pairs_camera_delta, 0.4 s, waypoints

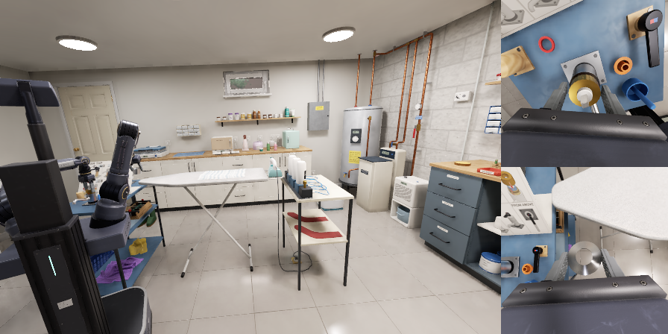R -843 15 1444, -1 72 70, 99 -7 9, 57. L -1183 173 1435, 5 97 24, 93 4 -36, 61. Base. Camera 543, -5 -97 -23

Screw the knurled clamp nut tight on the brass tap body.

R: position x=+0 y=+0 z=+0 rotation rx=+0.0 ry=+0.0 rz=-0.1 grip=-5 | L: position x=+0 y=-1 z=+1 rotation rx=-1.4 ry=-22.9 rz=-5.5 grip=-15 | base forward=+0 left=+0 turn_left=+0.0
